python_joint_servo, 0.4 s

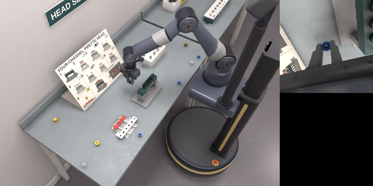R joints -40 48 73 -1 59 -51, 466 335 98, 1 -1 -100, -100 -1 -1, 19. Torso joints 549. Base. Camera -124 1115 1262, 34 -51 -79, -83 -56 1
arm.servo_j([-0.693, 0.839, 1.271, -0.013, 1.026, -0.886])
arm.gripper.move(0.019)
torso.move(0.549)
base.move(0.000, 0.000, 0.000)

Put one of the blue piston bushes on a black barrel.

arm.servo_j([-0.779, 0.650, 1.446, -0.010, 1.047, -0.802])
arm.gripper.move(0.000)
